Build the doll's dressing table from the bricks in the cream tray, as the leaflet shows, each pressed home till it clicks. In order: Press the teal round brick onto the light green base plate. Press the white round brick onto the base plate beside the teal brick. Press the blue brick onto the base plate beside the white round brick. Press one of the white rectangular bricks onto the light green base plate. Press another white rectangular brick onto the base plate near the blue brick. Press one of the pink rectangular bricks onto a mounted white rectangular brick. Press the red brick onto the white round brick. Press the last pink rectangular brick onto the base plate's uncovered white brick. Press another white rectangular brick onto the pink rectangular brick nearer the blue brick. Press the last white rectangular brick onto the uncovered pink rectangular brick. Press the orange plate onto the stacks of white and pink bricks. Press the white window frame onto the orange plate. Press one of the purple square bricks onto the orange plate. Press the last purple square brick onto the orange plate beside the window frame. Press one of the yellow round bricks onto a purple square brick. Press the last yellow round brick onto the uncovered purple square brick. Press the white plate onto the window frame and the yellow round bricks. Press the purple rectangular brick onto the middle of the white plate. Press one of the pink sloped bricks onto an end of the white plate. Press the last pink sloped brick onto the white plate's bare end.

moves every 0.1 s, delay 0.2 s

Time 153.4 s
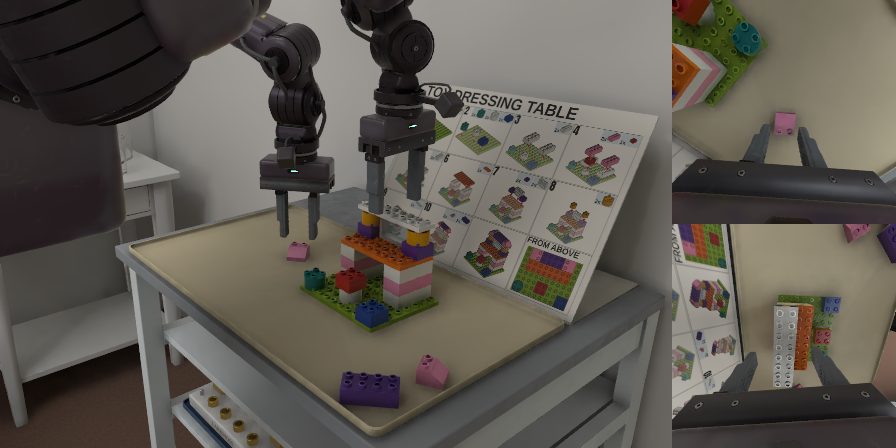C520 R521569461500600500435500424073e517472389 L485592488500600500402500521037e420485499

R500499498500452500500e498501503
R500500498500453500500
R500500499500455500500e498501503
R499500499501461500500
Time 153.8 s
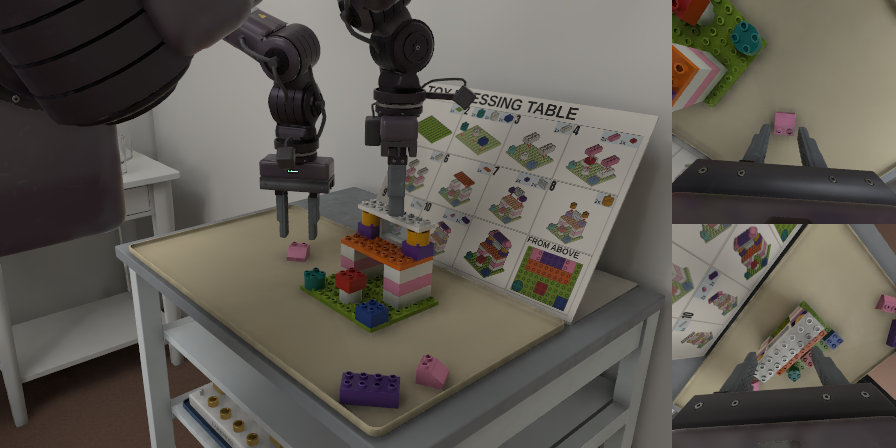C520 R521569461500600500503500400073e515469390 L485592488500600500402500521037e421485499

R500503499501473500500e500504503
R500506498500484500500e502509504
R499508498500493500500e504512504
R500508498e504511503
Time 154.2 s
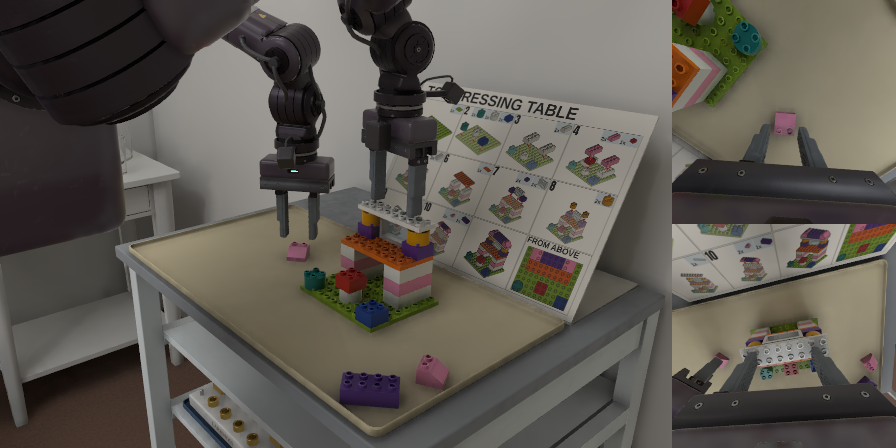C520 R521569461500600500556500417073e514469390 L485592488500600500402500521037e421485499

R500511499
R500515498
R500518498
R500520498
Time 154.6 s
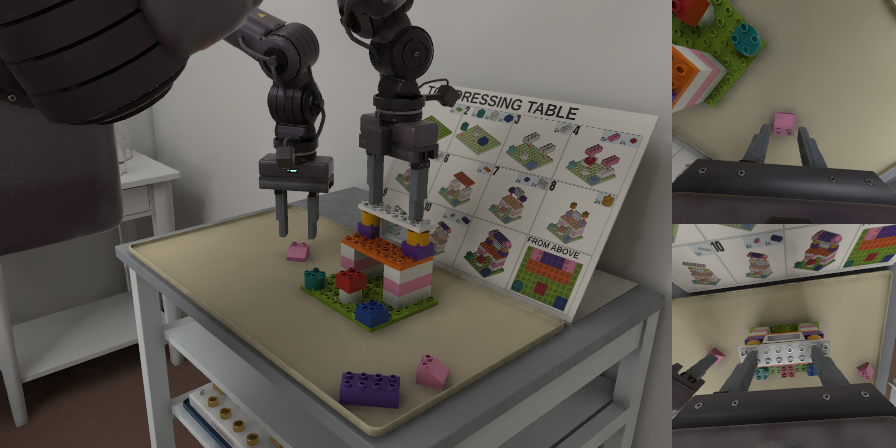C520 R521571461500600500561500421073e515471390 L485591488500600500402500521037e421485499

hold
hold
hold
R500509498500500500469
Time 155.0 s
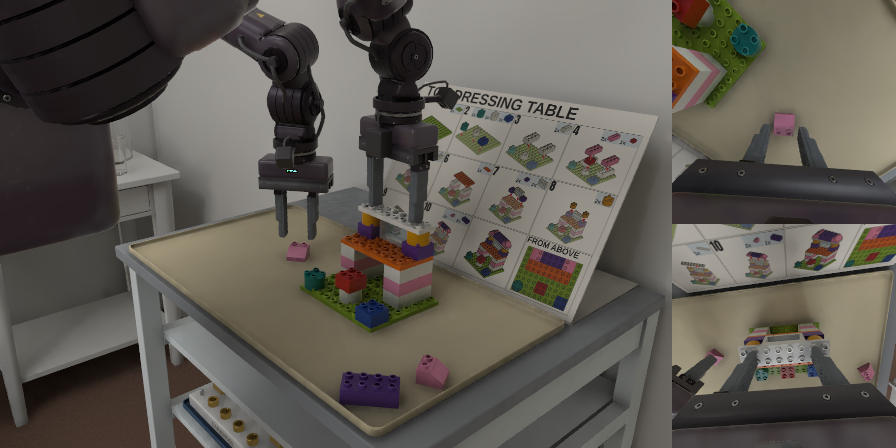C520 R521571461500600500561500421073e515472391 L484592488500600500402500521037e421485499

R499500497
R498493491500502500500
R496488481500506500500
R492494464500512500500
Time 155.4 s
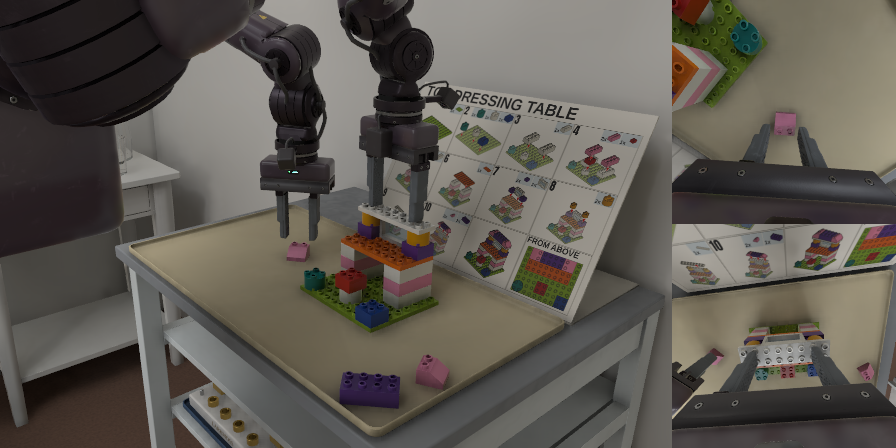C520 R521571460500600500561500421073e515472390 L485592488500600500402500521037e421486499

R490506449500516500500
R490515444500518500500
R490519444500519501500e520507461
R489521445500519501500e516508462
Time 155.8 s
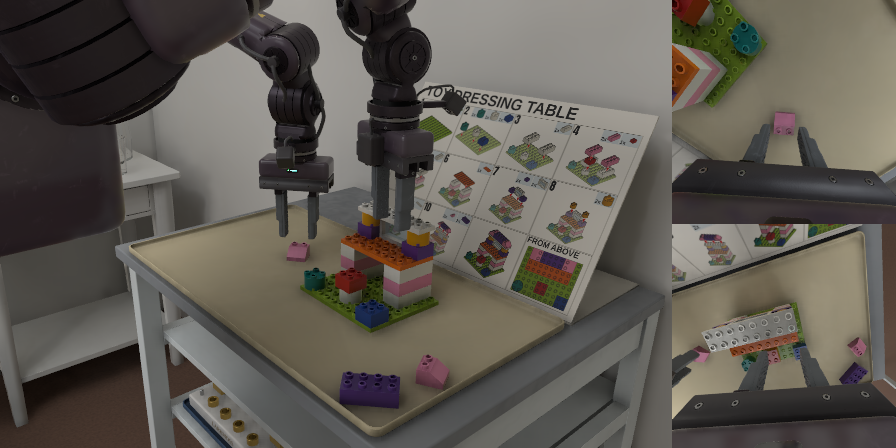C520 R518571443501600500544500410042e523469378 L485592488500600500402500521037e420485499

R489520445500518500500
R489519445499518500500
R489519445499518500500e512519461
R490520447500518500500e511527457
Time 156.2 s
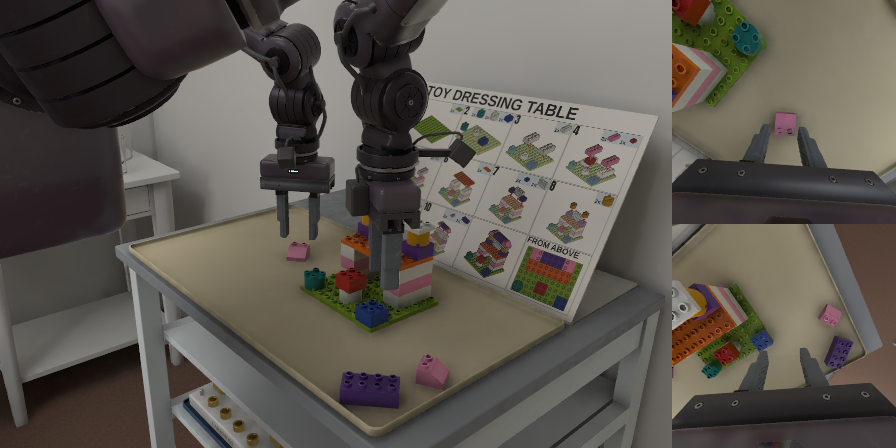C520 R514580419500600501517500402042e531472359 L485592488500600500402500521037e420485499

R491519452500516500500e508531457
R493517464500512500500e504527467
R495513478499507500500e502520482
R497507490499503500500
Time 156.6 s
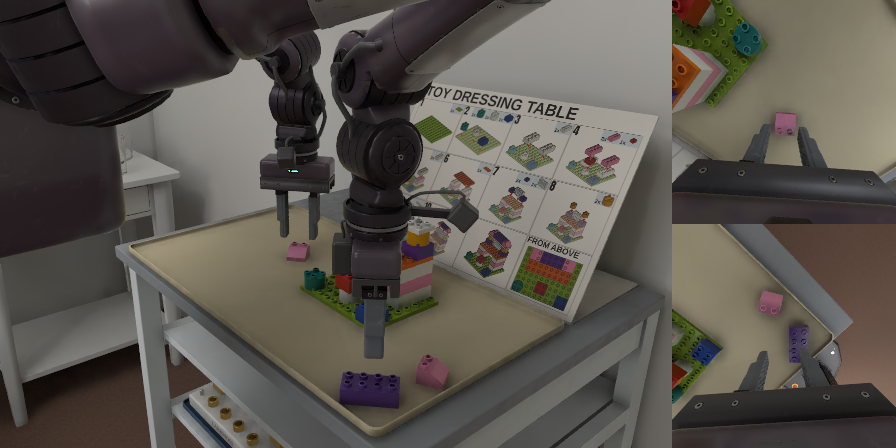C520 R510589397500600500492500400042e535483340 L485592488500600500402500521037e421485499

hold
hold
hold
R499508499
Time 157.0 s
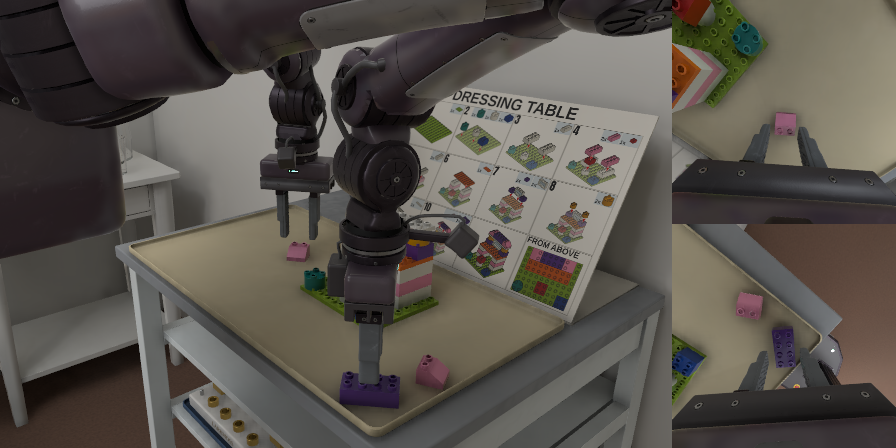C520 R509591394500600500487500401042e536488334 L485592488500600500402500521037e421485499

R500515499e503512502
R500516499e503515500
R499513500e502514502
R499507500
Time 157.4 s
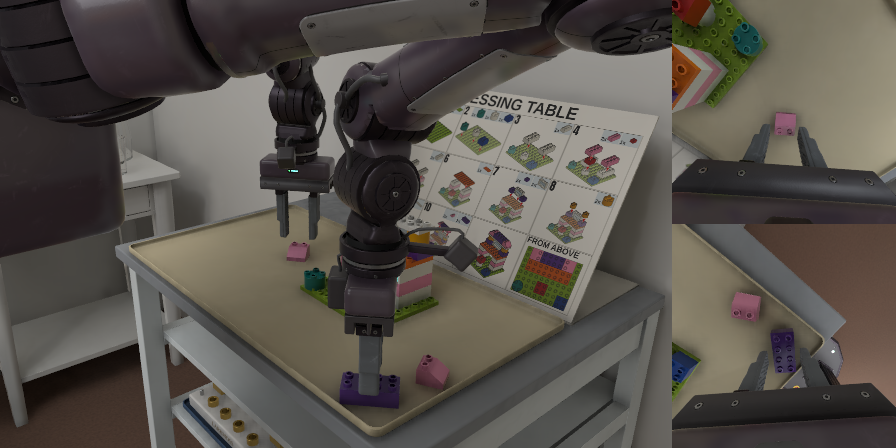C520 R509596393500600500487500401042e536491335 L485592488500600500402500521037e421485499

hold
hold
R499499500500500500460
R499500500500500500460
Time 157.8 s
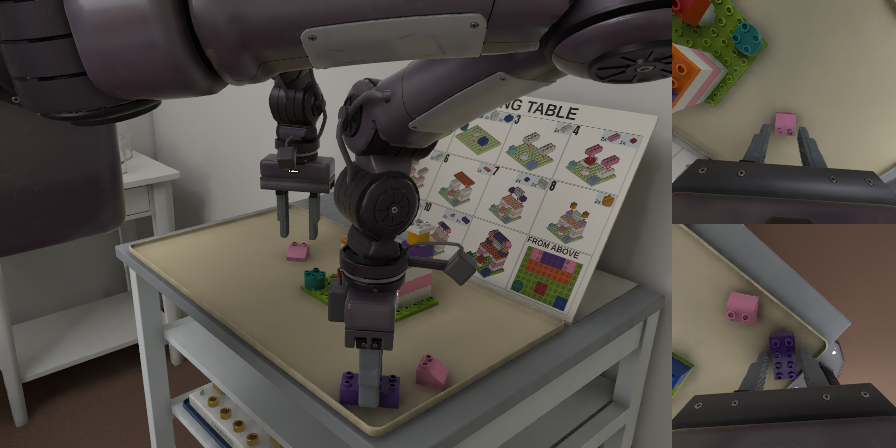C520 R509599393500600500487500401042e537494335 L485592488500600500402500521037e421485499

R500500500500500500460
hold
R499499499500500500467
hold
R499497500
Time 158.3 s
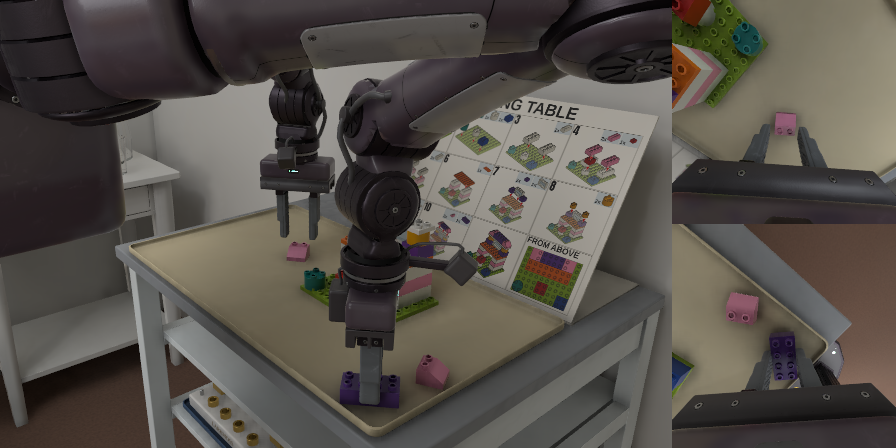C520 R510599393500600500487500401031e537494335 L485592488500600500402500521037e421485499

R499488501
R500478505500502500500
R503471520500507500500
R505469536500512500500
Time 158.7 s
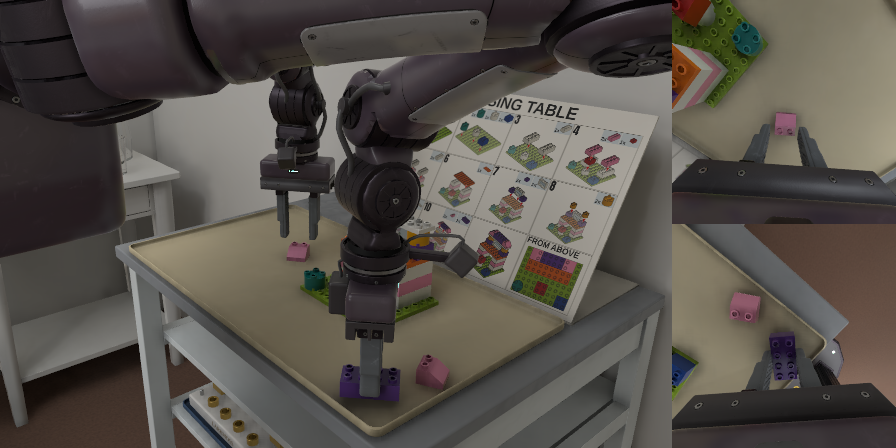C520 R510595394500600500487500401031e536493334 L485592488500600500402500521037e421485499

R507472546500515500500
R508475551500517500500e498485543
R508475552500518500500e493476546
R508474551500517500500e490479545
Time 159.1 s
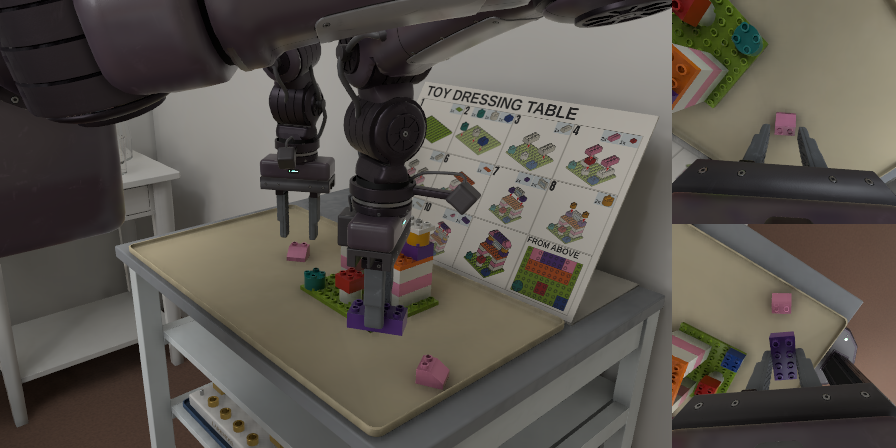C520 R513583410500600500468500405031e537488344 L485592488500600500402500521037e421485499

R508475550500517499500e488484542
R508476551501517499500e483483543
R509475551501517500500e480484543
R509476550500517500500e477486542
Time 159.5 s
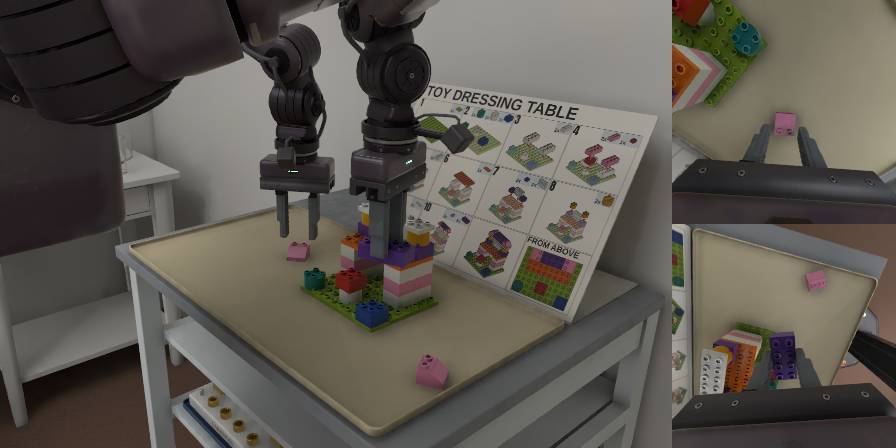C520 R516572433500600499444499417031e532479363 L485592488500600500402500521037e421485499

R508480548500517500500e475491543
R507486543501515499500
R505500526501509499500
R502513510501504500500
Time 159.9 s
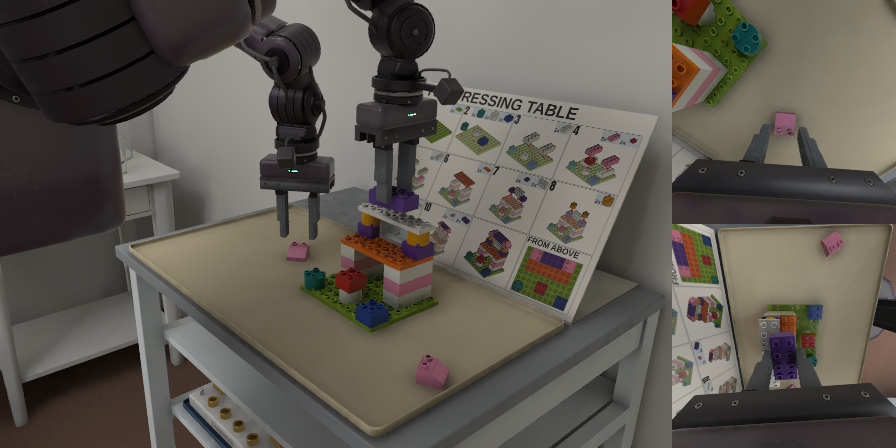C520 R520563455500600499425499434031e522473381 L485592488500600500402500521037e421485499

R501513501501501500500
R500506498
hold
R500500498
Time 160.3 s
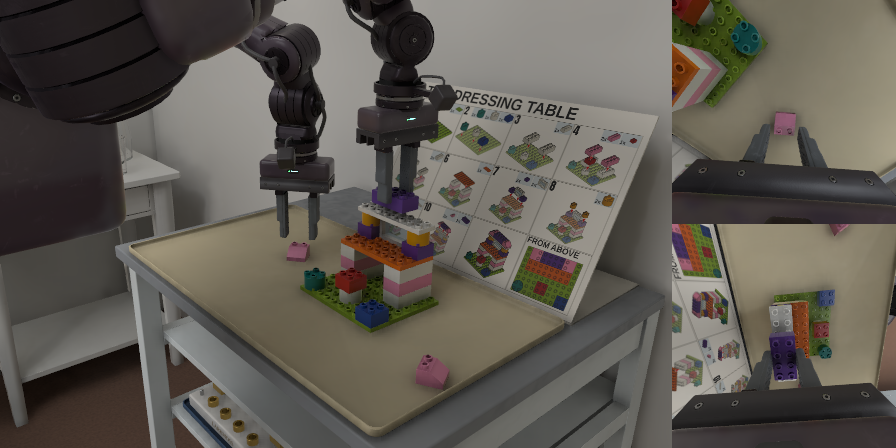C520 R521567461500600500421500439031e519476388 L485592488500600500402500521037e421485499

hold
hold
hold
hold
R499499498
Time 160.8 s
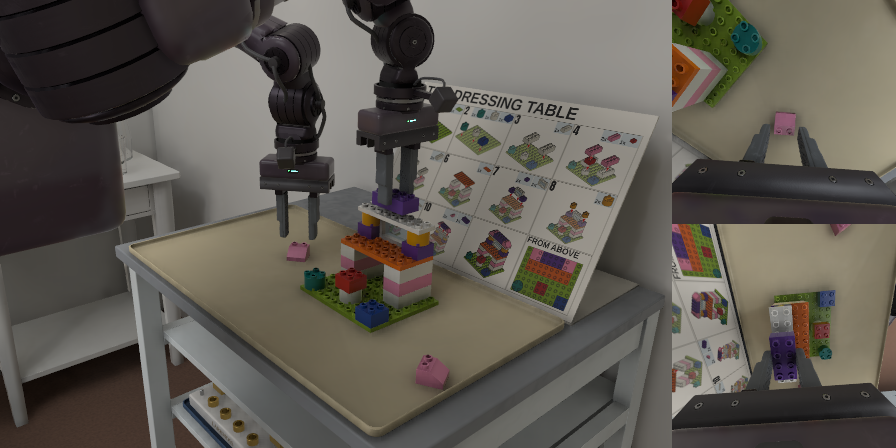C520 R521567460500600500421500439031e520476388 L485592488500600500402500521037e421485499

R499499497
hold
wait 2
R500502499 L499507499500500500505
R500504499 L499515500
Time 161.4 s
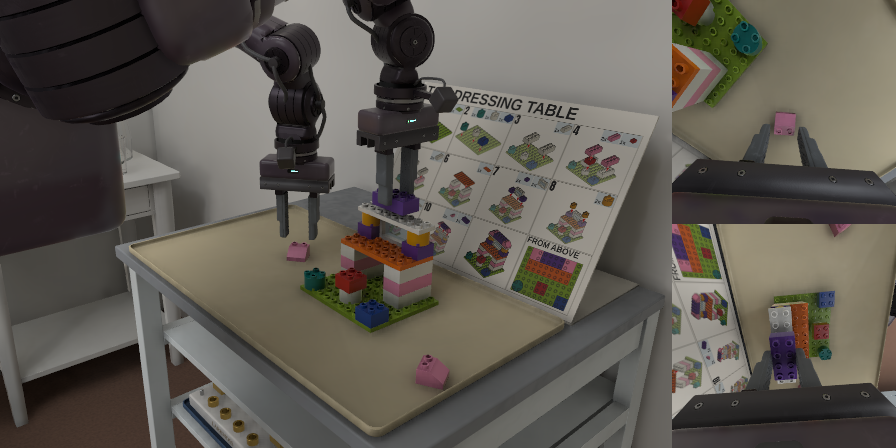C520 R521567460500600500421500439031e520476388 L485592488500600500402500521037e421485499

R500505499 L499516500
R500503499 L499513499
R499502498 L499507499
R499502498
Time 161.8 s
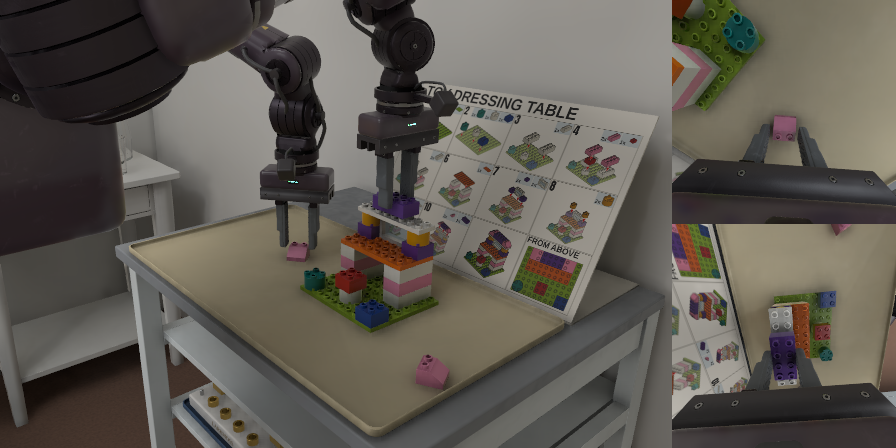C520 R521568460500600500421500439031e520477388 L485597488500600500402500521043e422488499

R499504498
R499506498
R499508498
R499511498
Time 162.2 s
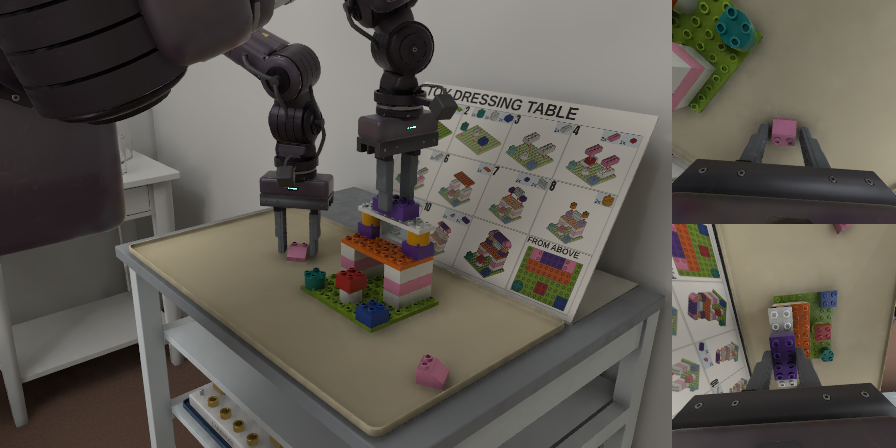C520 R521569460500600500421500439031e520477388 L484599488500600500402500521042e422489499

R499513498
R499514498
hold
hold
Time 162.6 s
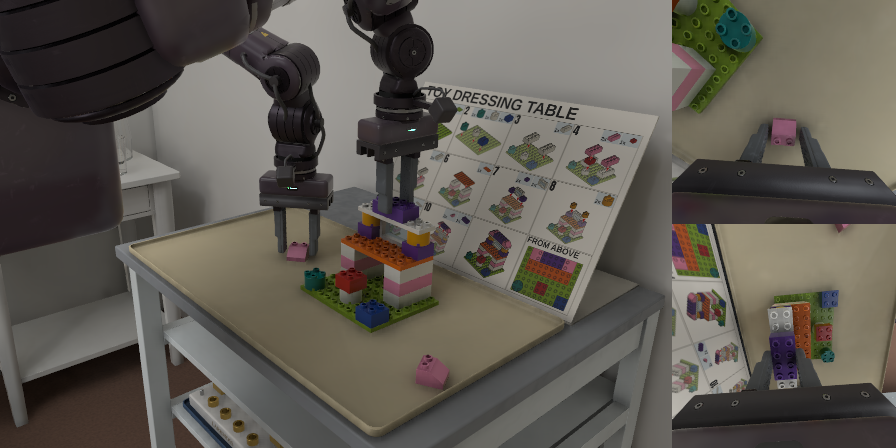C520 R521570460500600501421501439031e520478388 L484599488500600500402500521042e422489499

R499507498
R499501498
R499500498
hold
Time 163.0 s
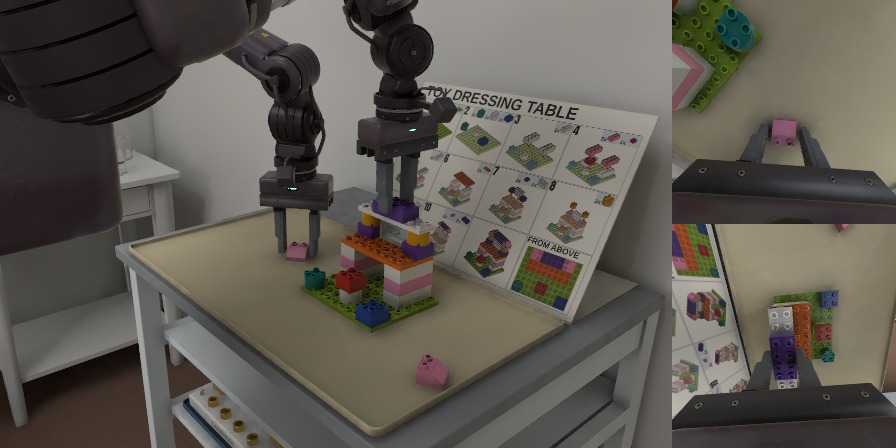C520 R521570460500600501421501439031e520478388 L485599488500600500402500521042e422489499

L499498498
hold
R499500498499500500514 L500499499500499500460
R499500498499500500511 L500500499500499500460
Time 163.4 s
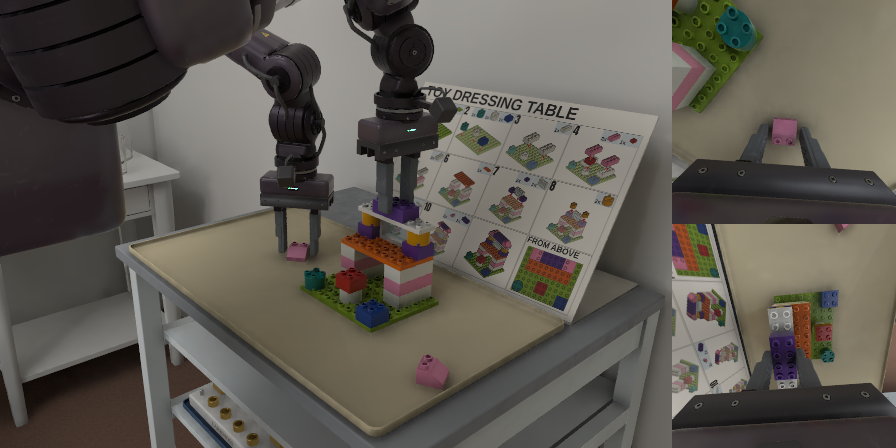C520 R521570460500600501421501439031e520478388 L485599488500600500402500521042e422489499

L499500499500500500460
hold
hold
L500499499500500500469
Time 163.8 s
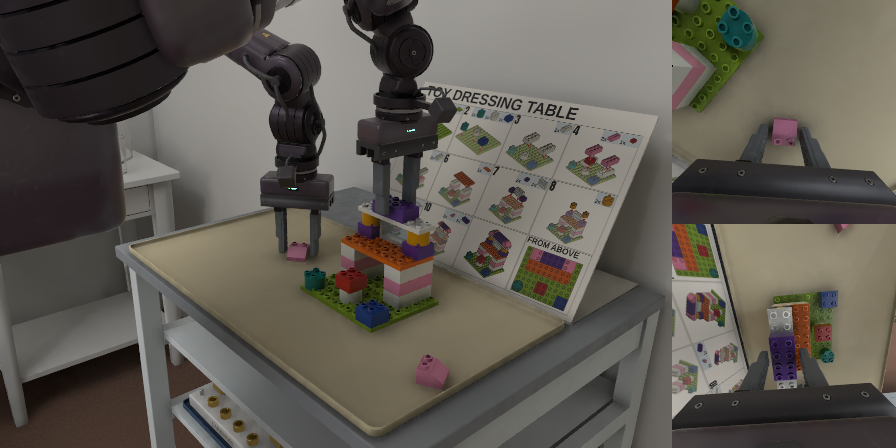C520 R521570460500600500421500439044e520478388 L485599488500600500402500520037e422489499

R500497499 L500497499
R500487499 L499488499
R500478495 L499476499
R501483480500496500500e506488483 L500461498500501500500
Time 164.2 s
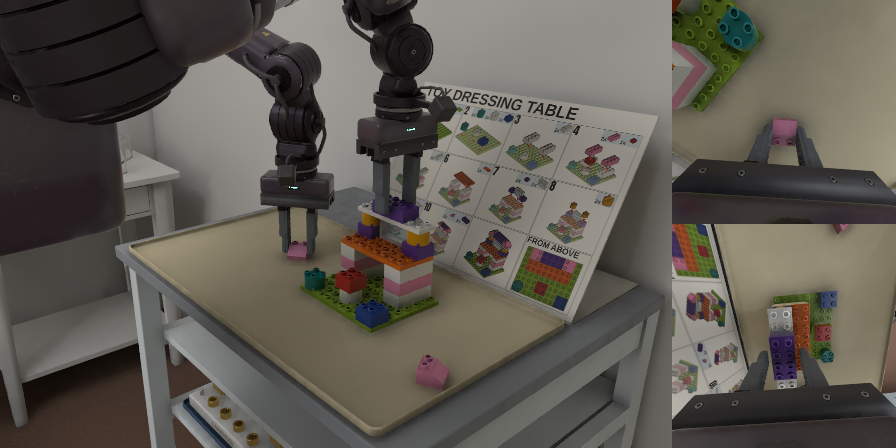C520 R521569460500600500421500439042e520478388 L485598488500600500402500520031e422489499

R503494463500491500500e514490470 L501450497500504500500
R505510451500488501500e519497463 L506450494500515501500
R505523447500487501500 L512457490500527501500
R506528447500486500500 L517472489501536501500e516479484
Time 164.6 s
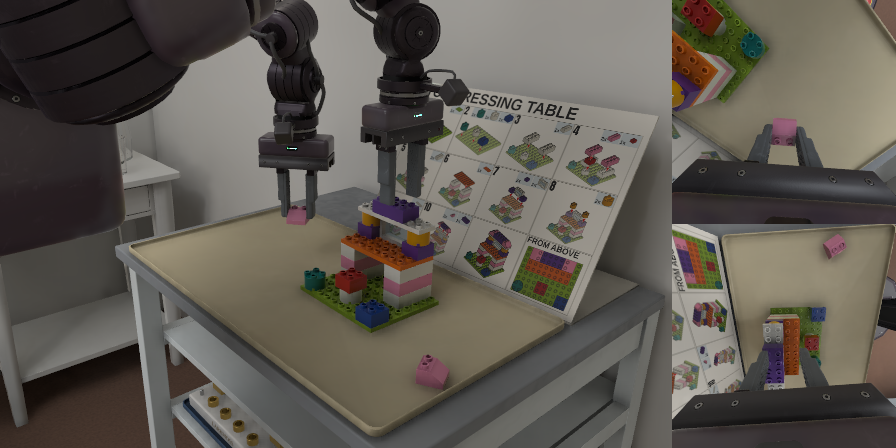C520 R522564450501600500427500432042e523473380 L485580488501600500403501526031e418481499

R505528447500486500500 L518486489500541500500e520484483
R505528447500487500500 L518493488500542500500
R504527447500487500500 L517494488500541499500
R503526449500487500500 L517494488500542499500
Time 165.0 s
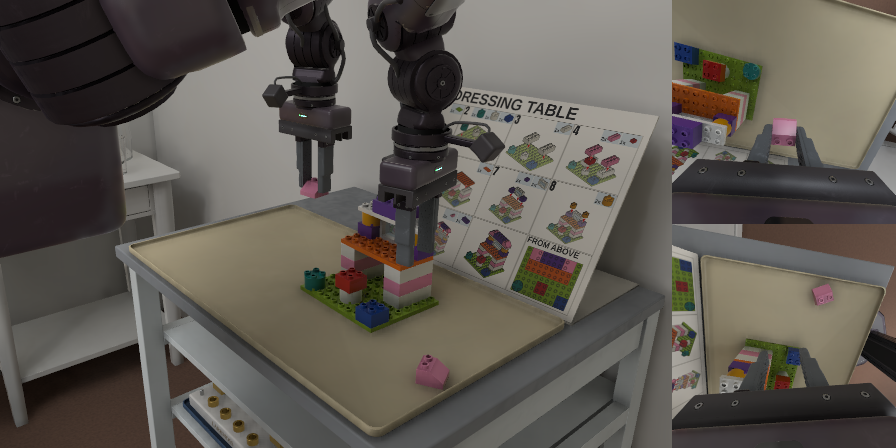C520 R525577426500600500443500418042e531475361 L493570483499600500432500573031e423471493

R503524454500488500500e507525460 L517493488500542500500
R503521466500491500500e506529468 L518493488500542500500e519498484
R502518478499495500500 L518494488500542500500e518499485
R500510491 L517495489500542500500
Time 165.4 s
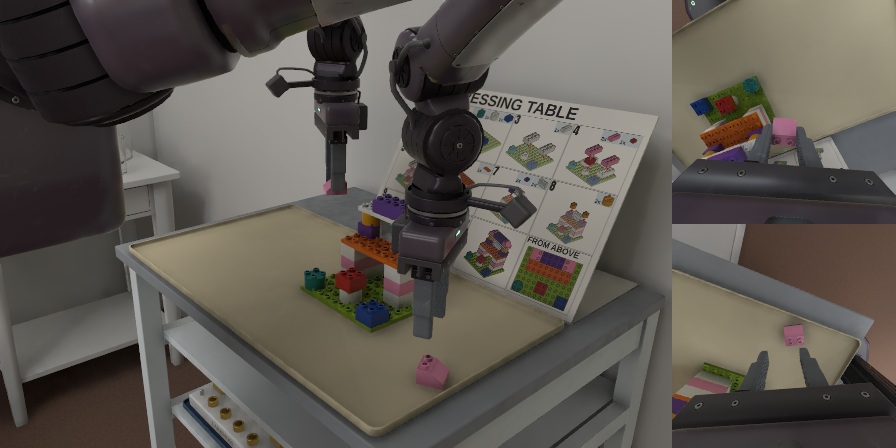C520 R527588405500600500459500409042e535482342 L501567478500600500489500599031e430467486

L516495490500542499500e517500484
L515495490500540499500e515501485
L514497490500536500500e515501484
L511501492500527500500e513505489
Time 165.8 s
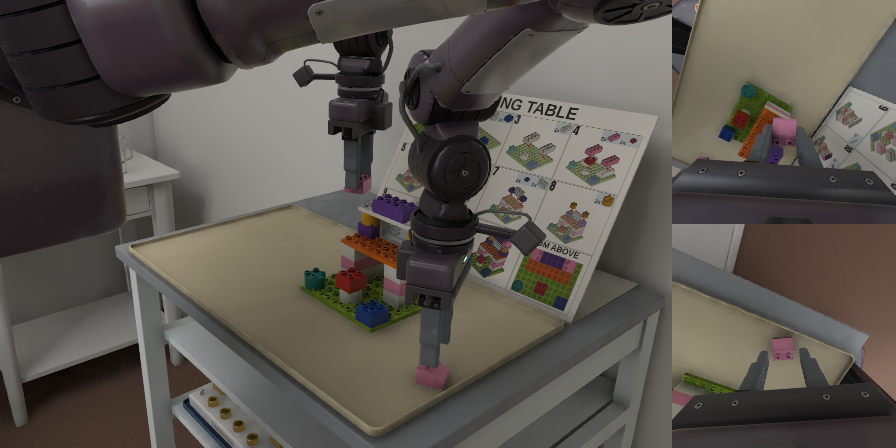C520 R528592402500600500462500408042e536487338 L509565473500600500551500586031e437466479

L506506495500518500500e510510496
L502506498500509500500
L499504500
hold
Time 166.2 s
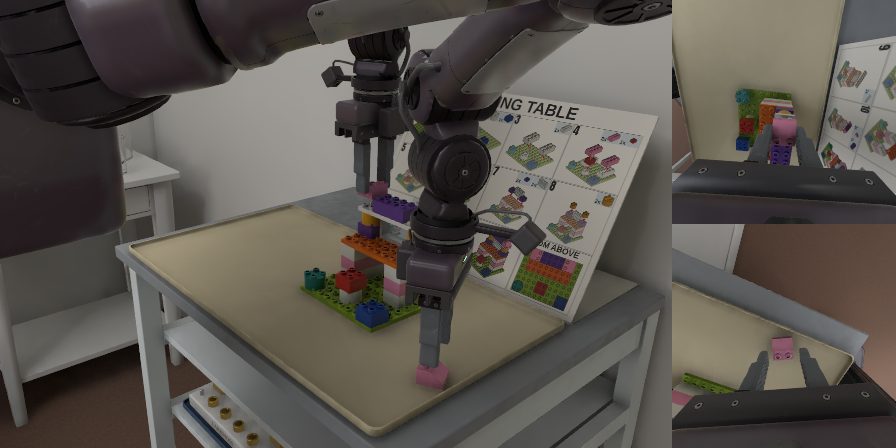C520 R528592402500600500462500408042e536487338 L514566470500600500578500562031e442467475

hold
hold
hold
hold
hold
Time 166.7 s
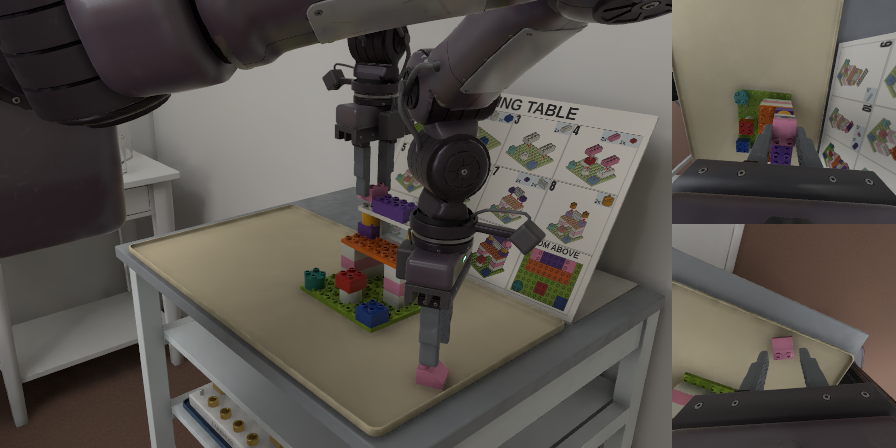C520 R528592402500600500462500408042e536487338 L514567470500600500579500562031e442468475

R498499501 L497499501
R498499502 L497499502
hold
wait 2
R499507499 L499501498500501500500
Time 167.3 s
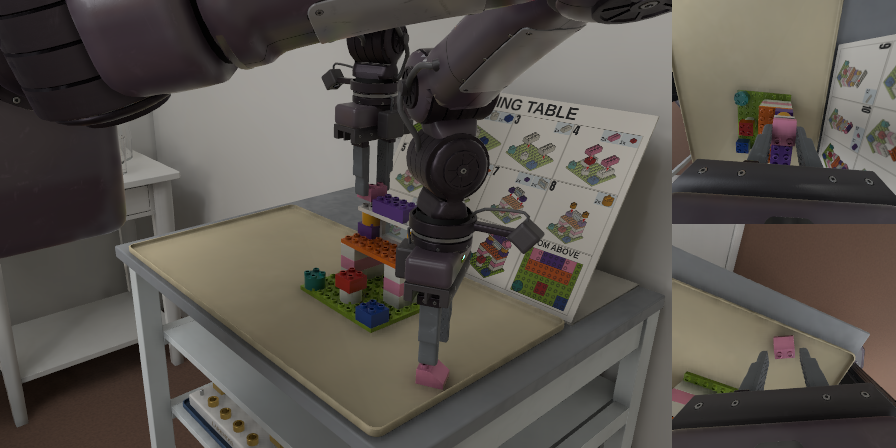C520 R528592402500600500462500408042e536487338 L513567471500600500579500562031e442468475

R499514500e503514502 L500502497
R499516500e503516502 L500503498
R499513499e502512502 L500503499
R498506500 L499502499
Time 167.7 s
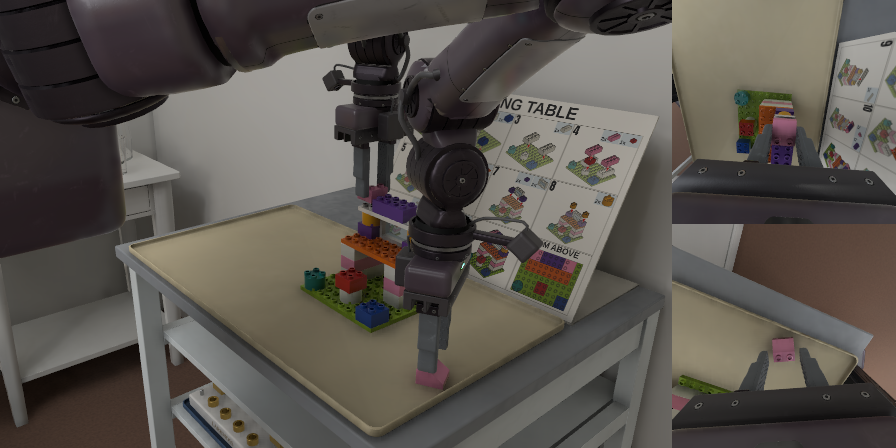C520 R527595402500600500462500408042e537490339 L514567470500600500579500561031e443468475

R498501500 L498502499
L498503499
L498503500
L499503500
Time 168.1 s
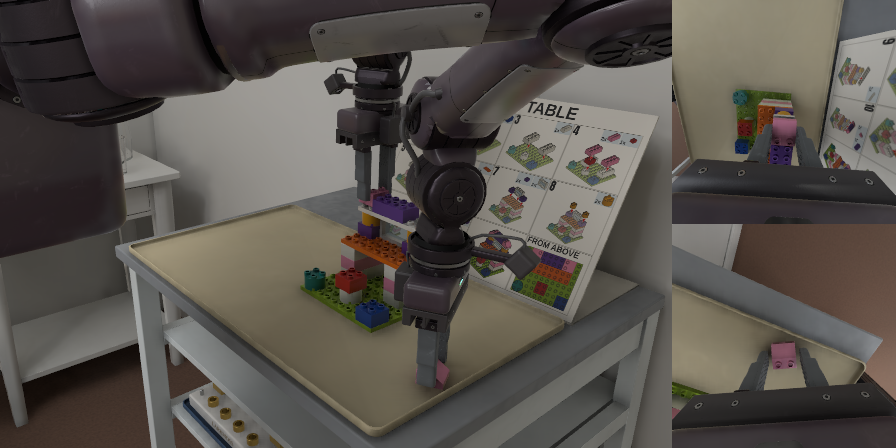C520 R527599402500600500462500408042e537493339 L514569470500600501579500561031e443469475

L498505500
L498507500
L498509500
L498507500499500500500
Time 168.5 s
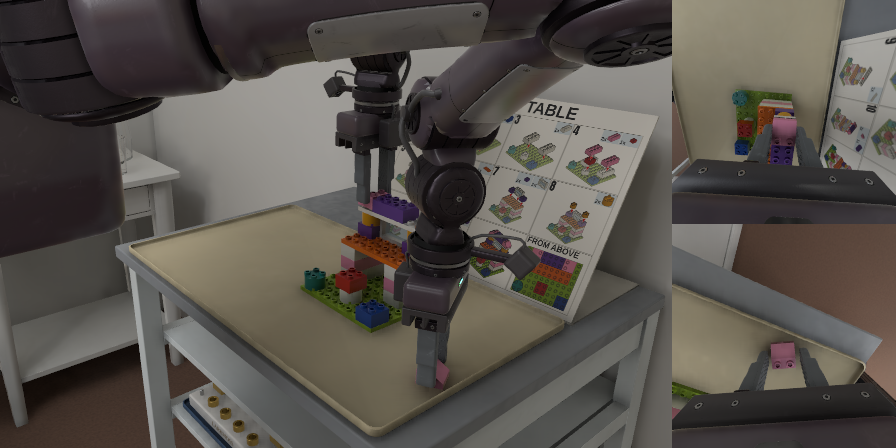C520 R527599402500600500462500408042e537493339 L514570470500600501579500561031e443469475

hold
L498503500
L498500500
hold
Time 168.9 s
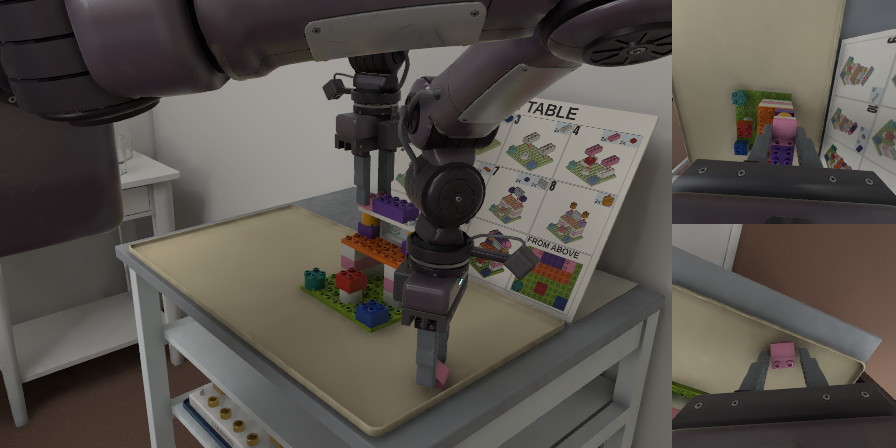C520 R527599402500600500462500408042e537493339 L514570470500600500579500561031e443470475

hold
hold
hold
hold
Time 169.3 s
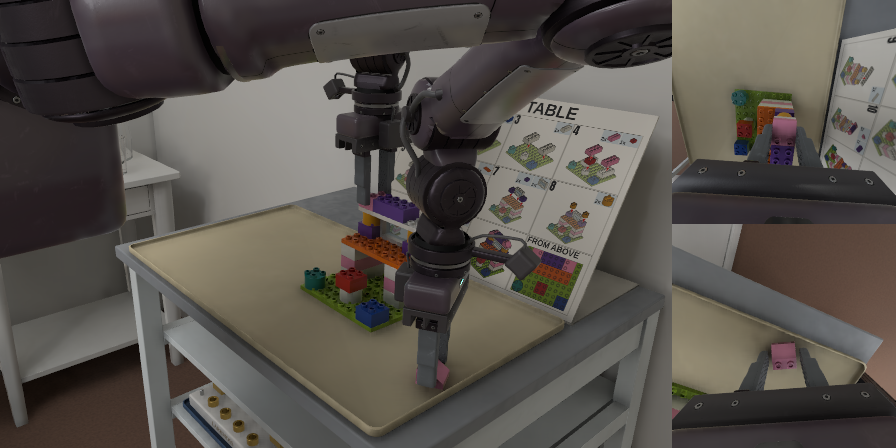C520 R528599402500600500462500408042e537493339 L514570470500600500579500561031e443470475

R499499500500500500460 L499499500500500500514
R499499500500500500460 L499499500500500500506
R499499500500500500460
hold
R499499500500500499460 L498500500
hold
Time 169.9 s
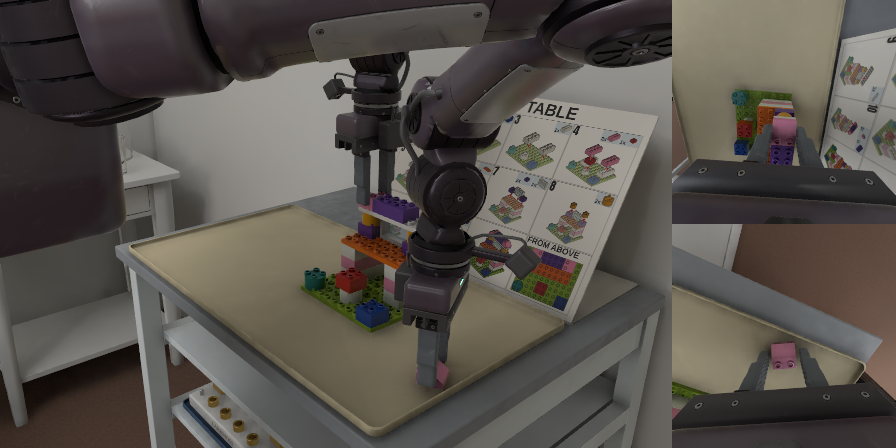C520 R528599402500600500462500408040e537493339 L514570470500600500579500561039e443470475

R498499500500500500500 L498499500
R499492501 L497490500
R499482503500501500500 L494479501
R499470511500503500500 L478477504
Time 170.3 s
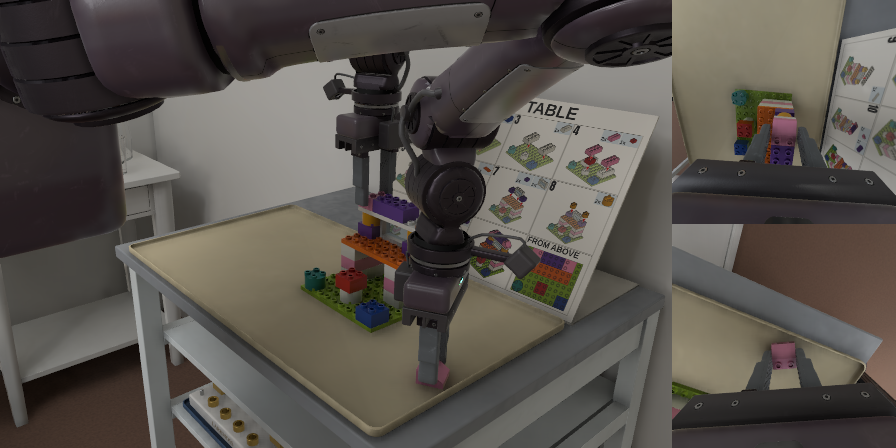C520 R527599402500600500462500408031e537493339 L514570470500600500579500561037e443470475

R499461521500506500500 L458481507
R499461532500510500500 L445486510
R499466541500513500500e497484536 L441491511
R500471545500514500500e494480542 L441494510
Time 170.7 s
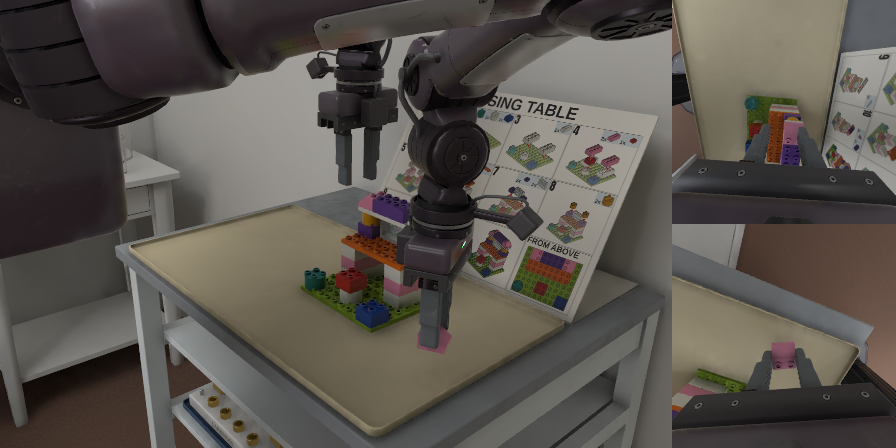C520 R528587407500600500457500410031e536488340 L505562471500600500579500561037e434463480

R501473546500514500500e491480544 L441494509e451502524
R501473546500514500500e488482544 L443494509e451507522
R500473546500514500500e484482544 L446495509
R500478544501513499500e482486542 L458499506
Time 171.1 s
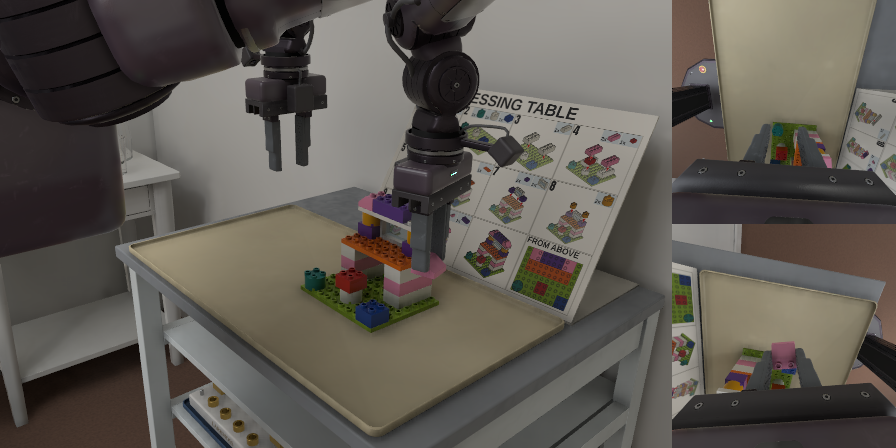C520 R528573426500600500439499420031e534480356 L479558476501600500579499561037e411460491

R501484541501513499500e480489540 L472503504
R502496529500510500500e484496532 L486503501
R502507516500505500500
R501510505501502500500 L500500499
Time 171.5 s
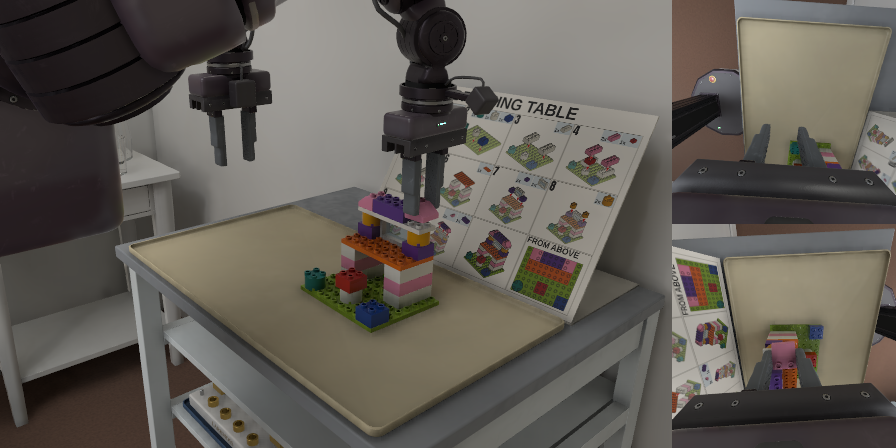C520 R528564446500600500424500435031e526473374 L461558479501600500579499561037e393462496

R500506500
hold
hold
hold
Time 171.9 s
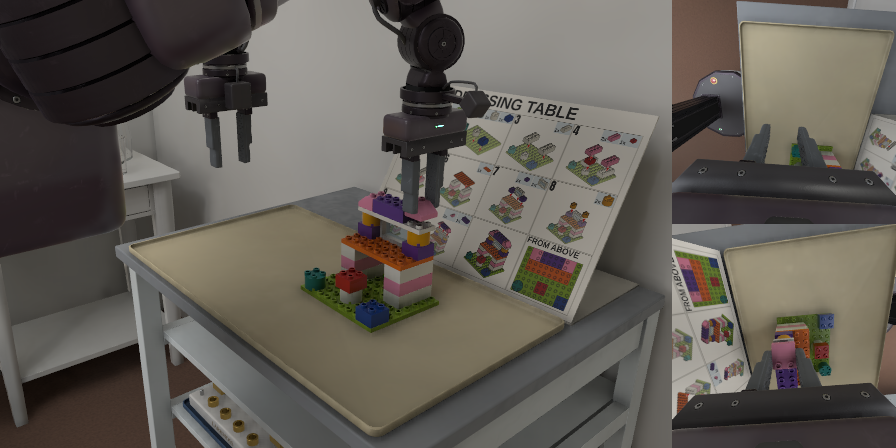C520 R529567451500600500421500439031e524474379 L460559479500600500579500561037e392462496

hold
hold
hold
R500499498 L500499498
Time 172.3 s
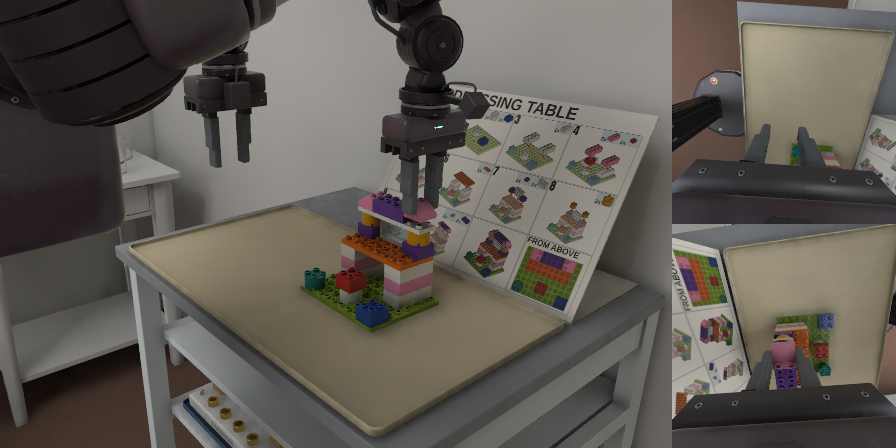C520 R529567451500600500421500439031e524474379 L460559479500600500579500561037e392462496

R500499497 L501499497
hold
R500500498
hold
hold
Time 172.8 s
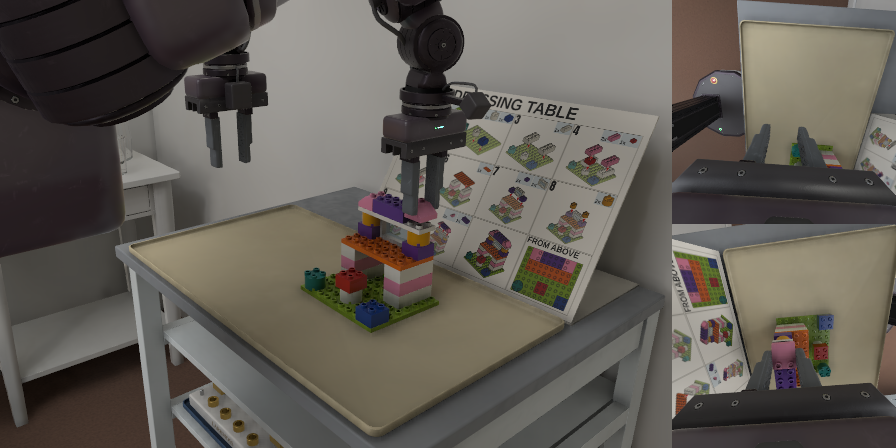C520 R529567450500600500421500439031e525474379 L460559479500600500579500561037e392462496

R499501500
R498502501500501500500
R498502500
R499502500
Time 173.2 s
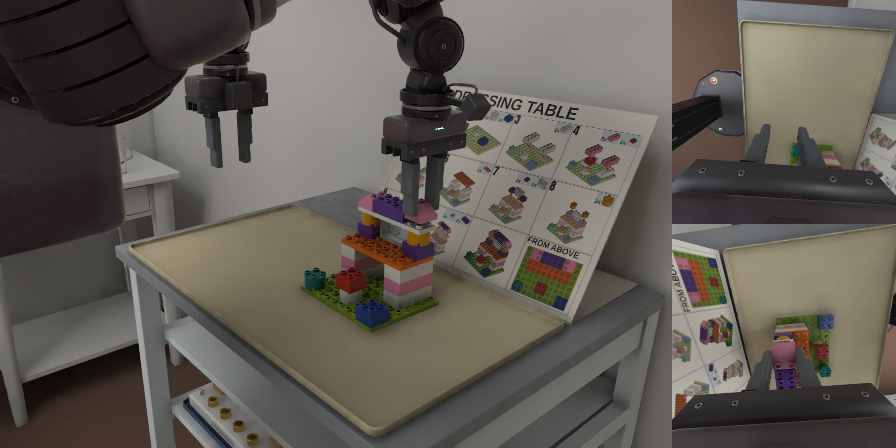C520 R529568451500600500421500439031e525475379 L460559479500600500579500561037e392462496

R500502499
R500502498
R499502498
R499502499
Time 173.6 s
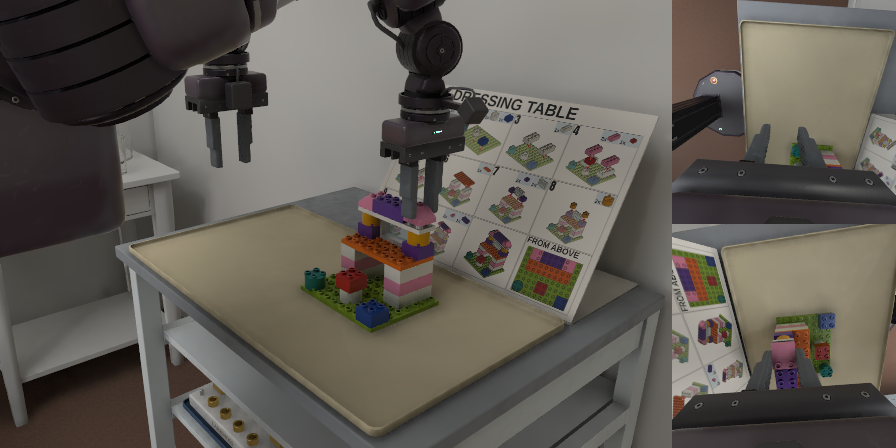C520 R529569451500600500421500439031e524475380 L460559479500600500579500561037e392462496

R499505499
R499507498
R499509498
R499511498
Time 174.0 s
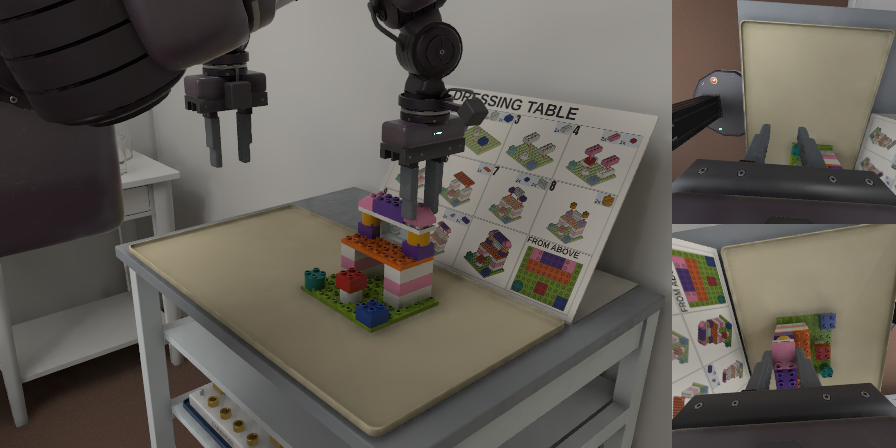C520 R529569451500600501420501439031e525476380 L460558478500600500579500561037e392462496

R499512498
R500508498
R499504498
R499501498
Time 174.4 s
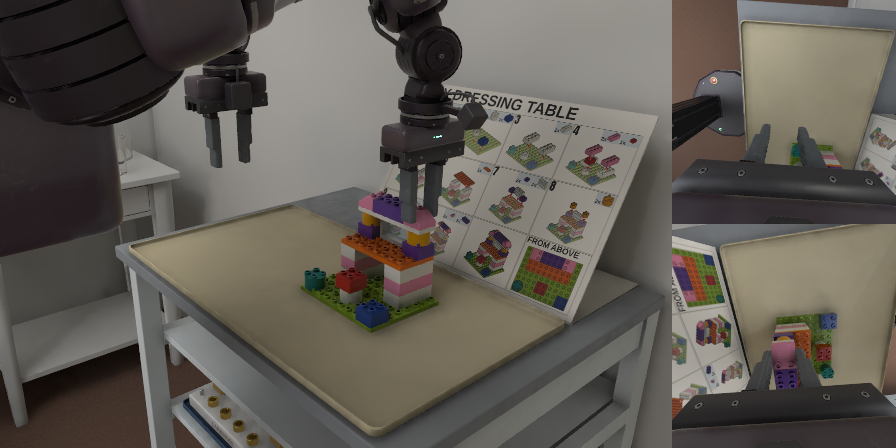C520 R529570451500600501421501439031e525476380 L460559479500600500579500561037e393462496

R499500498
hold
hold
R499500498499500500514
R499500498499500500507
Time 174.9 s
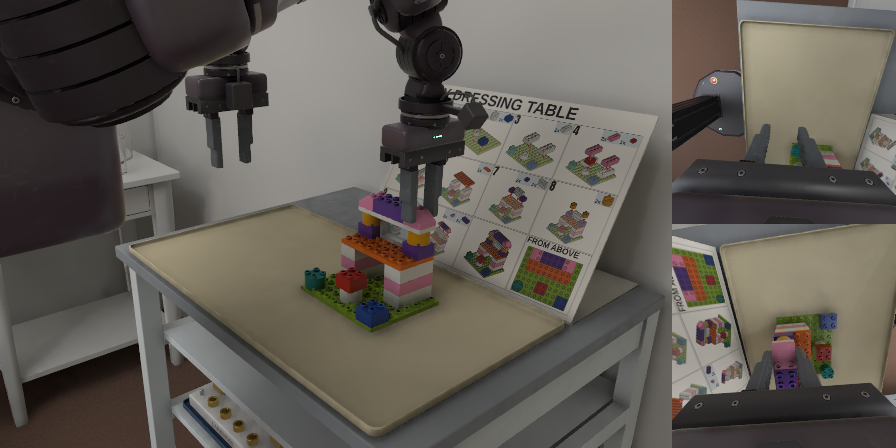C520 R529570451500600501421500439031e525476379 L461559479500600500579500561037e393462496

hold
hold
hold
hold
